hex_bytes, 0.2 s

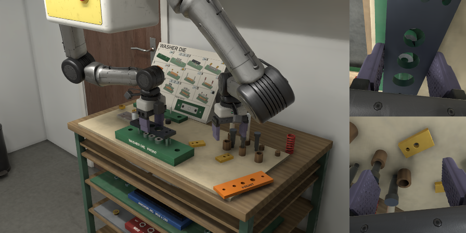R 175 530 1090, 1 100 0, -97 1 -24, 82. L -86 535 1176, 0 100 0, 69 0 72, 56. Base. Camera 635, 0 39 92, 100 1 0

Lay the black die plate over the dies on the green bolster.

8008008008008008001FD7FF80085E80080080083E800800800
